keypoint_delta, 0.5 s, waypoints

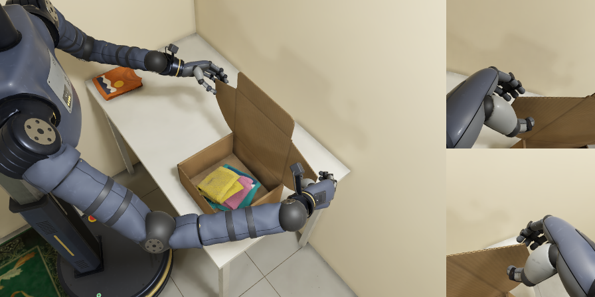R 246 857 522, -6 62 78, 100 1 7, 45, tips 15 17 124, 21 77 125, 4 76 125, -12 77 121, -27 79 109. L -16 860 885, 69 47 -55, -62 0 -78, 44, tips 15 -17 125, 21 -76 125, 4 -77 125, -12 -77 121, -27 -79 109. Base. Camera 1933, 0 81 59, 100 0 0

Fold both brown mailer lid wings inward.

R500500500516500501484500499t500506500i500491500m500490500r500490500l500490500 L500500500512500515488500484t500489500i500511501m500510500r500508500l500510500 B500500500
